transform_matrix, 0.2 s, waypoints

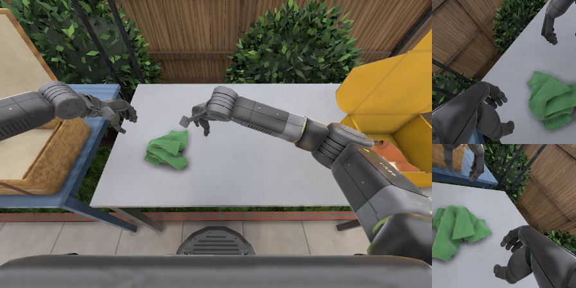R 489 55 132, 1 1 -100, 86 52 1, 41, tips 15 19 124, 21 74 125, 4 75 125, -13 75 121, -27 77 109. L 488 325 152, 0 0 -100, -94 34 1, 42, tips 15 -18 124, 21 -75 126, 4 -75 125, -12 -75 122, -27 -77 110. Base. Head 0 54. Camera 73 3 631, 57 0 -82, 0 -100 0
right matrix: -0.517 0.856 0.008 0.489 0.856 0.517 0.009 0.055 0.004 0.012 -1.000 0.132; gripper: 0.041; thumb: 0.015 0.019 0.124; index: 0.021 0.074 0.125; middle: 0.004 0.075 0.125; ring: -0.013 0.075 0.121; little: -0.027 0.077 0.109
left matrix: -0.337 -0.941 -0.004 0.488 -0.941 0.337 0.005 0.325 -0.003 0.005 -1.000 0.152; gripper: 0.042; thumb: 0.015 -0.018 0.124; index: 0.021 -0.075 0.126; middle: 0.004 -0.075 0.125; ring: -0.012 -0.075 0.122; little: -0.027 -0.077 0.110
base: 0.000 0.000 0.000
head: 0.001 0.949

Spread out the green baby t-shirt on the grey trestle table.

right matrix: -0.568 0.822 0.032 0.487 0.823 0.567 0.044 0.057 0.018 0.051 -0.999 0.131; gripper: 0.029; thumb: 0.016 0.031 0.122; index: 0.021 0.069 0.124; middle: 0.004 0.073 0.125; ring: -0.013 0.072 0.121; little: -0.027 0.075 0.109
left matrix: -0.337 -0.942 -0.004 0.488 -0.942 0.337 0.004 0.325 -0.003 0.005 -1.000 0.152
head: 0.002 0.948
